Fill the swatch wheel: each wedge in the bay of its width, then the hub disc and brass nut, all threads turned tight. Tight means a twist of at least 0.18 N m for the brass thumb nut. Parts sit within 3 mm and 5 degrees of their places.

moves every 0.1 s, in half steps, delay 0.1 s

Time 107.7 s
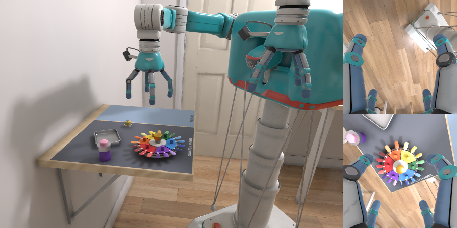C522 R485549411499600500598501521109t500439624i562500623m500561623r439500623e504495482 L562529374499600500459500591126t500573623i573500623m500427623r427500623e608490320

hold
hold
hold
hold
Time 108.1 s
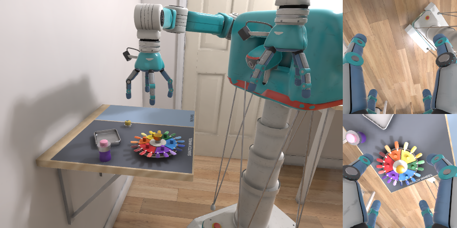C522 R485549411499600500598501521109t500439624i562500623m500561623r439500623e504495482 L562529374499600500459500591126t500573623i573500623m500427623r427500623e608490320

done
